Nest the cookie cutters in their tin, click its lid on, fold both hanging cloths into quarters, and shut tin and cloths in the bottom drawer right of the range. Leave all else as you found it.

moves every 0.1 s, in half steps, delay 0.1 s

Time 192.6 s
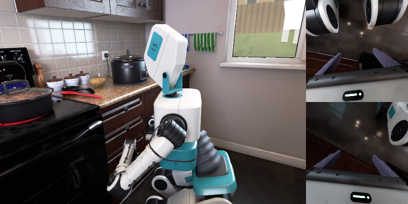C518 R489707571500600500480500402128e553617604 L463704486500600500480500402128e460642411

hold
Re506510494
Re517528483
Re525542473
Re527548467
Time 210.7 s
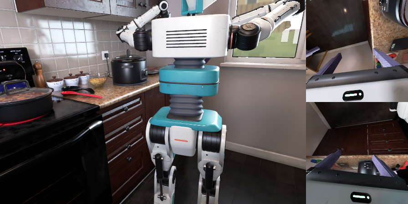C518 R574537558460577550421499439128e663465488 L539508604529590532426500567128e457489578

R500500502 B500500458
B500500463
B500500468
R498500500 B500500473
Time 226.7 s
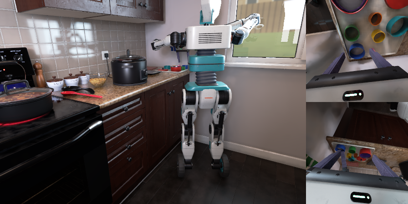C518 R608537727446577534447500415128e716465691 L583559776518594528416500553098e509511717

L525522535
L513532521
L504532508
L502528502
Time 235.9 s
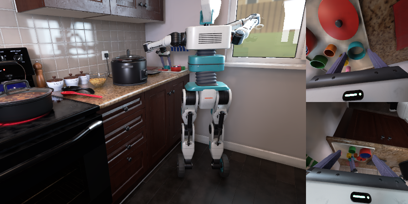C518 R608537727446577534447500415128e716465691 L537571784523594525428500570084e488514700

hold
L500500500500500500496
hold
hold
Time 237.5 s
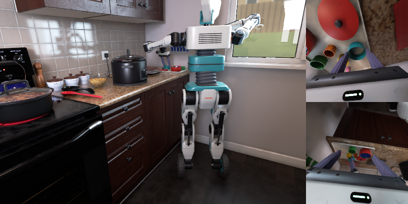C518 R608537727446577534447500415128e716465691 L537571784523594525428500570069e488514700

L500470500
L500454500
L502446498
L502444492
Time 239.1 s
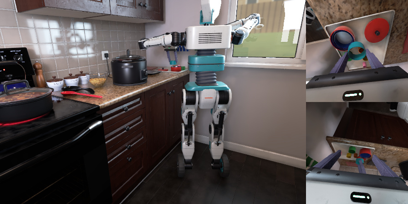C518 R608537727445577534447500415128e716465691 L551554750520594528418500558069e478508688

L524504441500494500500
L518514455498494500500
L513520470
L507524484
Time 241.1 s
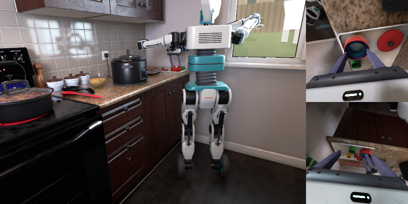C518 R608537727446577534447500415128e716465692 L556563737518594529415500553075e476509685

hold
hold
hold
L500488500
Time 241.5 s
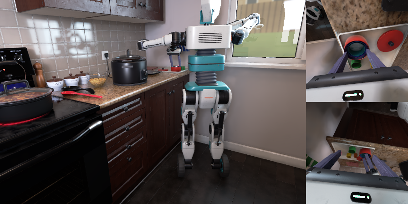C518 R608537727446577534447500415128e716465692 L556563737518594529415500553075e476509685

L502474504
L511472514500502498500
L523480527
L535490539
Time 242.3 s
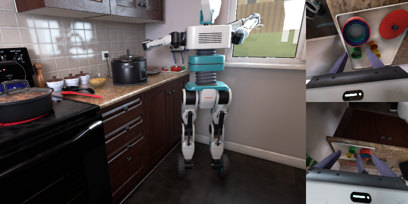C518 R608537727446577534447500415128e716465691 L568558751519594528416501554075e489511702

L538512545
L527524531
L513534517
L506532508
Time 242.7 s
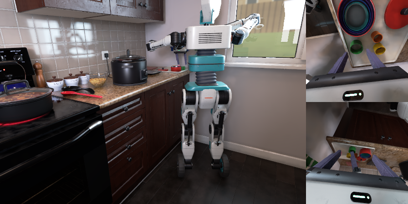C518 R608537727446577534447500415128e716465691 L574563759519594529416501554075e495513707

L502526502
L500522500
L500520500
L498518500
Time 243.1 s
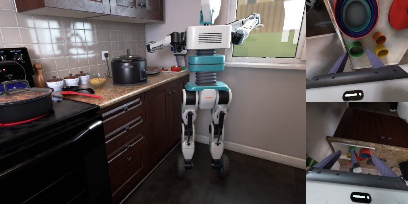C518 R608537727446577534447500415128e716465691 L575568759519594529416501554075e495515707

L498516500
L500510500
hold
hold
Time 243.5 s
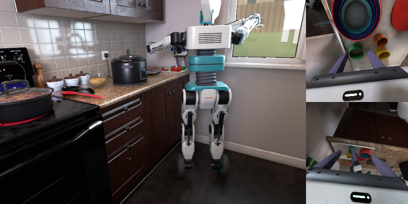C518 R608537727446577534447500415128e716465691 L575571759519594529416500554075e495517706

L500500500500500500496
hold
hold
L500500500500500500496
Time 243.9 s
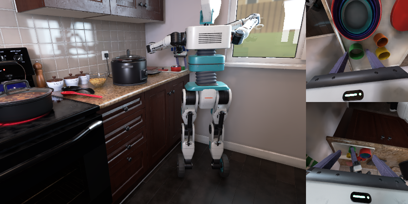C518 R608537727446577534447500415128e716465691 L575571759519594529416500554071e495517706

hold
L500500500500500500496
hold
L500500500500500500496
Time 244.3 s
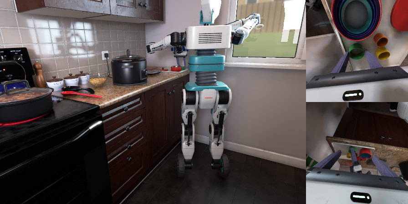C518 R608537727446577534447500415128e716465691 L575571759519594529416500554063e495517706

hold
L500500500500500500496
hold
hold
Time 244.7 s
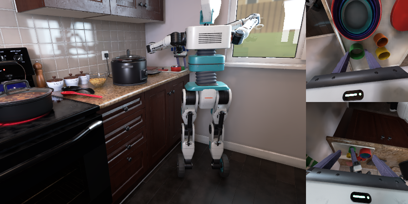C518 R608537727446577534447500415128e716465691 L575571759519594529416500554059e495517706

hold
hold
L500486500
L500470498
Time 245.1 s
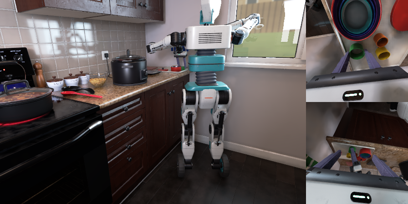C518 R608537727446577534447500415128e716465691 L575570759519594529416501554059e495516706

L500454498500498502500
L500444498
L496444494
L487450483498500500500e492474498
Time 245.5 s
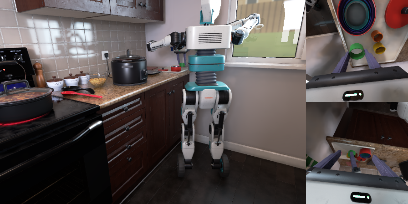C518 R608537727446577534447500415128e716465691 L575560759518594529415500553059e496513708

L473468469e475480481
L462486457e459488464
L456496448e454492454
L454500446
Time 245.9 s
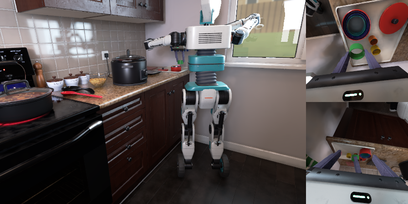C518 R608537727445577534447499415128e716465691 L568554751518594529415500553059e490509704

L454502446
L456506448
L466514459
L479520473
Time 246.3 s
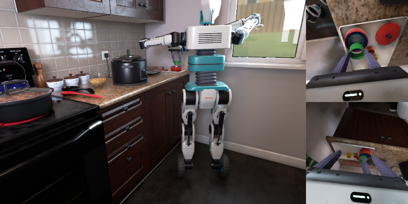C518 R608537727445577534447500415128e716465691 L557555738518594529415500553059e478507688

L488524488
L496524496
L500514500
L500506500
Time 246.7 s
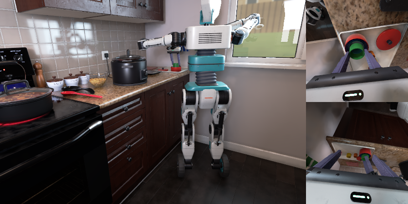C518 R608537727446577534447500415128e716465691 L556560737518594529415500553059e477508686

L500508500
L500514500
L500516502
L500518502
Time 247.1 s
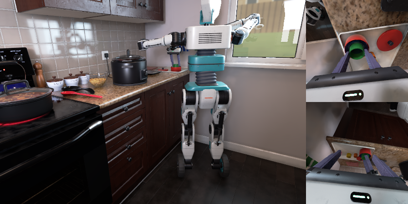C518 R608537727446577534447500415128e716465691 L556562737518594529415500553059e476509685

L500518500
L500516500
hold
L500502500
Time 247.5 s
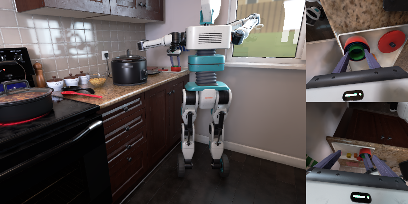C518 R608537727446577534447500415128e716465691 L556566737518594529415500553059e476510685

hold
hold
L500500500500500500510
L500500500500500500505
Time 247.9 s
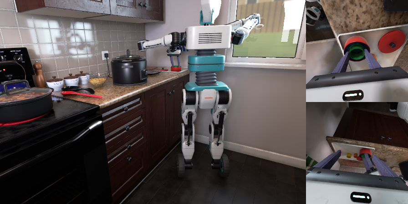C518 R608537727446577534447500415128e716465691 L556566737518594529415500553059e476510685

hold
hold
hold
hold
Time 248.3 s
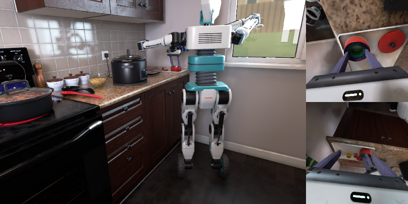C518 R608537727446577534447500415128e716465691 L556566737518594529415500553064e476510685

hold
hold
L500486500
L500472502
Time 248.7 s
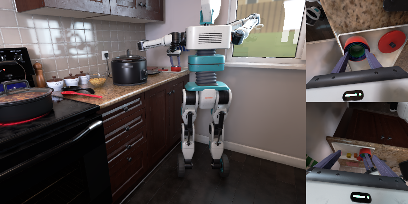C518 R608537727446577534447500415128e716465691 L556565737518594529415500553064e476510685

L502464510
L501466522
L500478542
L498492560
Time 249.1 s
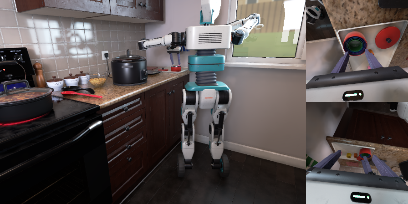C518 R608537727446577534447500415128e716465691 L556558742518594528415500553064e478509689

L499500570502500500500
L499502572e523498533
L499502572
L499500572
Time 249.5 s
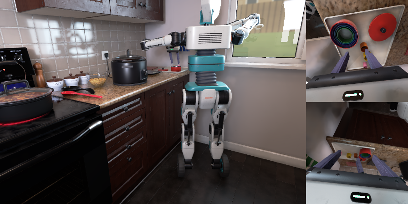C518 R608537727446577534447500415128e716465691 L556558756518594529415500553064e482509694

L499502572
L499502572
L499506568
L500512560
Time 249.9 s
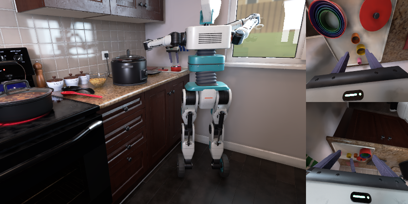C518 R608537727446577534447500415128e716465691 L556559774518594528415500553064e490510704

L500524542
L499534524
L500532508
L502526502
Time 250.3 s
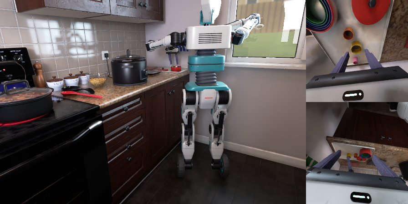C518 R608537727446577534447500415128e716465691 L556565780518594529415500553064e493513706

L500522500
L500518500
L500518500
L500518500
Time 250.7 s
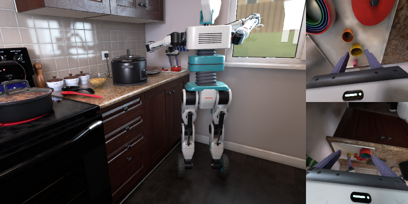C518 R608537727446577534447500415128e716465691 L556569780518594529415500553064e493515705

L500510500
hold
hold
L500500500500500500496
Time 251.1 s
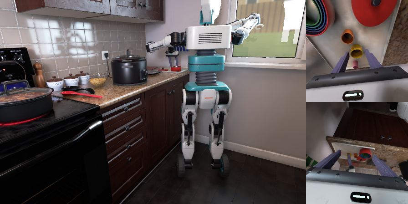C518 R608537727446577534447500415128e716465691 L556571780518594529415500553064e493515705

hold
hold
hold
hold
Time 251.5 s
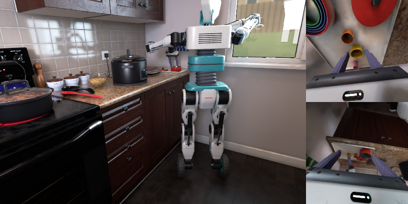C518 R608537727446577534447500415128e716465691 L556571780518594529415500553060e493515705

L500500500500500500496
hold
L500500500500500500496
hold
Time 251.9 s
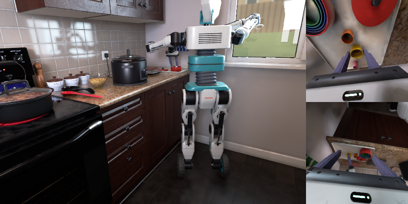C518 R608537727446577534447500415128e716465691 L556571780518594529415500553052e493515705

L500500500500500500496
hold
L500500500500500500496
hold
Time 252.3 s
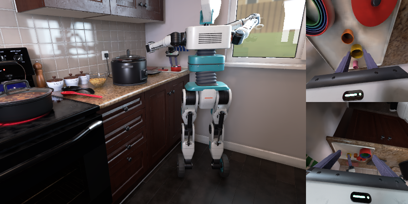C518 R608537727446577534447500415128e716465691 L556571780518594529415500553048e493515705

hold
hold
hold
L500486500
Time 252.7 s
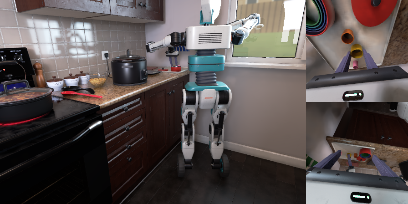C518 R608537727446577534447500415128e716465691 L556571780518594529415500553048e493515705

L498470500
L498454500
L500446498e500472506
L500446490
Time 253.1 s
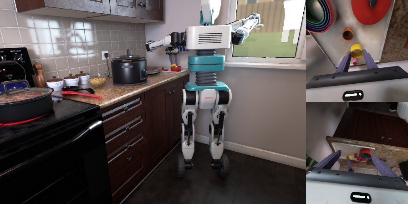C518 R608537727446577534447500415128e716465691 L556561780518594529415500553048e493511706

L499452480
L499468462
L500486446
L500496436
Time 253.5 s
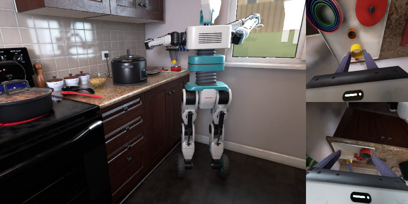C518 R608537727446577534447500415128e716465691 L556554772518594530415499553048e489509703

L501500432
L501502430
L501502430
L501500430
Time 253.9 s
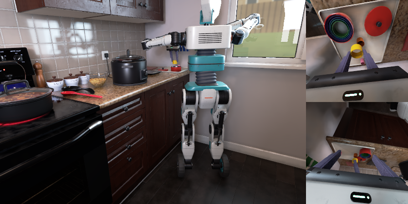C518 R608537727445577534447499415128e716465691 L556554757518594530415499553048e483509695

L501500430
L501502432
L500504436
L502512450
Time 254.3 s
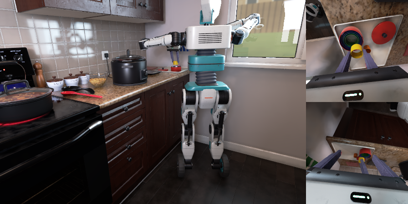C518 R608537727445577534447499415128e716465691 L556554743518594530415499553048e479508690

L501522468
L501526484e494498490
L500522496498500500500
L500512500
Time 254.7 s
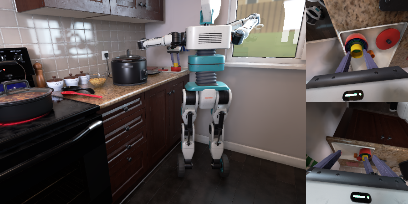C518 R608537727446577534447500415128e716465691 L556559737518594529415500553048e476508686

L500506500
L500508500
L500514500
L500516502
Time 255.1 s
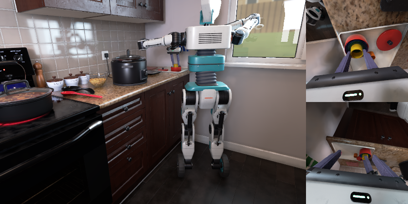C518 R608537727446577534447500415128e716465691 L556562737518594529415500553048e476509685

L500518500
L500518500
L500516500
hold
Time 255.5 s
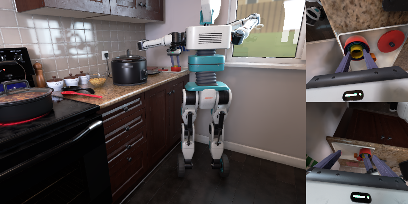C518 R608537727446577534447500415128e716465691 L556565737518594529415500553048e476510685

L500502500
hold
hold
L500500500500500500510
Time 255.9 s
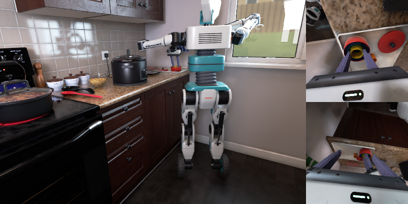C518 R608537727446577534447500415128e716465691 L556566737518594529415500553048e476510685

L500500500500500500505
hold
hold
hold
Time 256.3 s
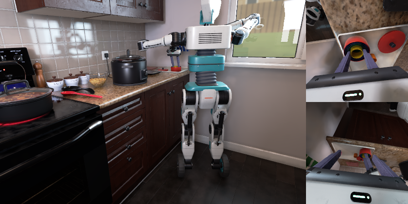C518 R608537727446577534447500415128e716465691 L556566737518594529415500553058e476510685

hold
hold
hold
hold
